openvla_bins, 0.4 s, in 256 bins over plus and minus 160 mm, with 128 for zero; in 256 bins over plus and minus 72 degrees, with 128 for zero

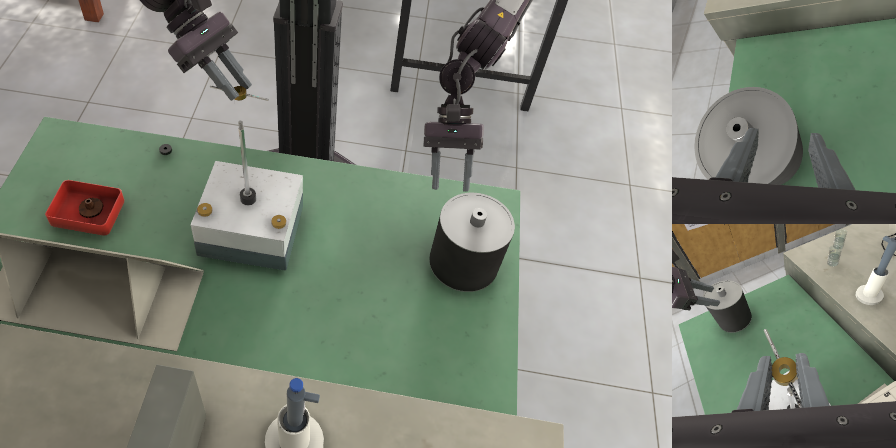R -173 -239 1216, 59 77 25, -61 62 -49, 23. L 229 -79 1381, -3 98 19, -96 -8 28, 50. Base. Camera 2025, 4 -60 -80

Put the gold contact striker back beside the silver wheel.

128 128 128 128 128 128 0 167 131 132 118 102 125 115 128 128 128
